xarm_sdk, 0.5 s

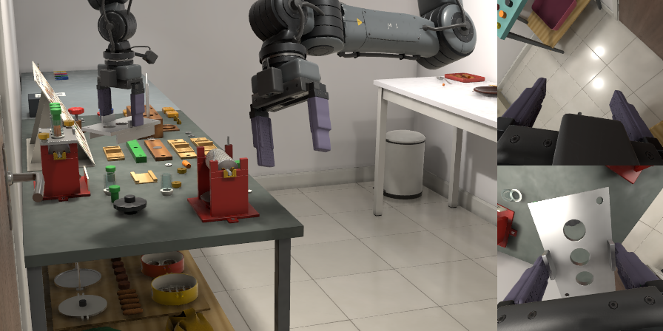R 483 -227 243, 1 0 -100, -37 93 0, 89. L 527 493 327, 18 44 -88, 29 -88 -37, 94. Base. Camera 1137 1326 593, -52 -81 -27, -84 54 0
right.set_servo_cartesian([482.6, -227.5, 242.8, -179.9, 0.4, -158.2])
right.set_gripper_position(809)
left.set_servo_cartesian([526.8, 492.9, 326.9, -157.0, -16.5, 11.6])
left.set_gripper_position(850)
base.move(0.0, 0.0, 0.0)

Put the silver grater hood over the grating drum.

right.set_servo_cartesian([344.5, -187.7, 236.0, -180.0, 0.4, -130.5])
right.set_gripper_position(718)
left.set_servo_cartesian([527.3, 492.7, 327.3, -157.0, -16.5, 11.6])
